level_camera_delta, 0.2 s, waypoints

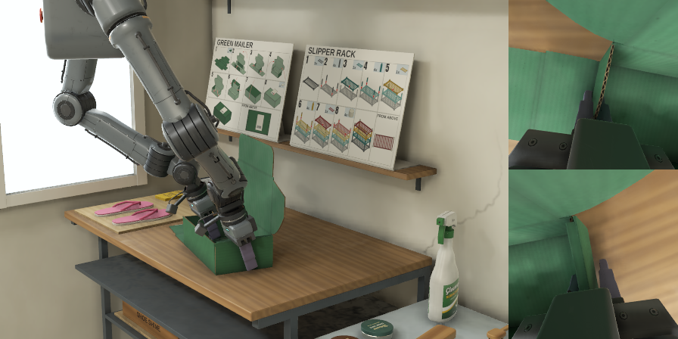R -17 672 1855, 28 95 13, 38 1 -92, 21. L -117 673 2100, 34 93 14, 39 0 -92, 6. Base. Camera 695, 0 23 97, 100 0 0

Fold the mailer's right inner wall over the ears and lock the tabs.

R499516489499500499499 L497508500500500500494 B500500500
